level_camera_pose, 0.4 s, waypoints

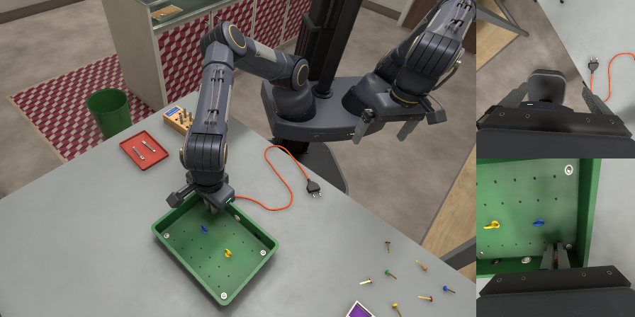R -25 639 364, 5 100 6, -74 0 67, 7. L 378 494 490, 0 100 0, -99 0 -14, 110. Camera 1462, 5 77 63, 100 -6 0
R494660341505600506426500567007 L595623373500600500401500486110

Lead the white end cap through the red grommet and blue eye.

R494660333504600506412500548006 L594623373500600500401500486110
